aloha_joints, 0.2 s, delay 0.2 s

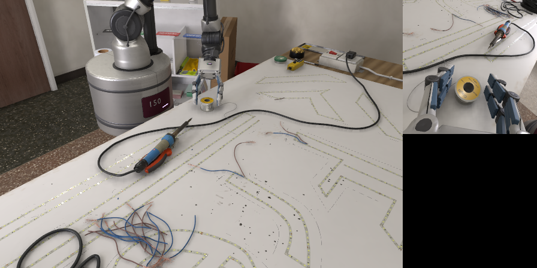R joints -46 40 136 -77 55 -6, 373 58 44, 47 -65 -59, -81 -59 1, 72. Torso joints 36. Camera 1053 -728 585, -56 62 -56, 74 67 -1
[-0.795, 0.693, 2.371, -1.348, 0.956, -0.100, 0.60, 0.036]

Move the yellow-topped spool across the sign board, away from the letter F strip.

[-0.800, 0.600, 2.386, -1.294, 0.975, -0.186, 0.60, 0.036]
